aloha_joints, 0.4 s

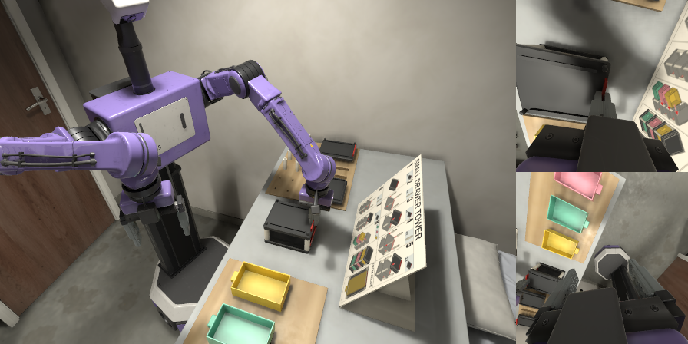R joints 145 52 47 104 87 106 -139, 474 -267 327, 0 0 -100, -58 -82 0, 94. L joints 119 -13 -1 68 26 -60 130, 608 152 96, -1 -1 -100, 94 33 -1, 4. Torso joints 768. Base. Camera 941 -434 821, -55 57 -62, 75 65 -7
[2.074, -0.223, -0.017, 1.182, 0.448, -1.045, 2.271, 0.04, 2.538, 0.902, 0.825, 1.817, 1.527, 1.856, -2.431, 1.00, 0.768, 0.000, 0.000, 0.000]

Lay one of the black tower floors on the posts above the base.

[2.059, -0.223, -0.019, 1.172, 0.448, -1.040, 2.269, 0.00, 2.537, 0.901, 0.825, 1.816, 1.527, 1.856, -2.431, 1.00, 0.768, 0.000, 0.000, 0.000]
